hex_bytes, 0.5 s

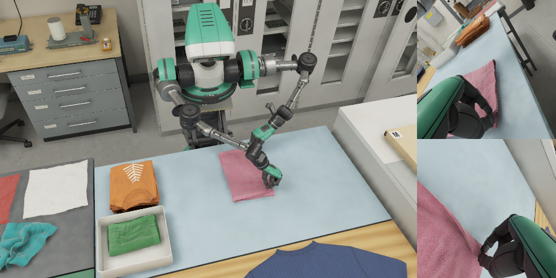R 266 1245 925, -7 95 -31, 98 12 17, 0, tips 15 40 123, 16 55 124, 7 45 64, -10 42 57, -22 41 52. L 226 1245 1179, -17 98 -8, 88 19 44, 0, tips 15 -40 123, 16 -55 124, 7 -45 63, -10 -43 56, -22 -42 51. Base. Camera 2077, 0 71 70, 100 1 0

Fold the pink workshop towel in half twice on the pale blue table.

79875C6CE800800800FFF80080080080080080080080080080080080080080080081C73C6CF800800800FFF800800800800800800800800800800800800800800800800800800
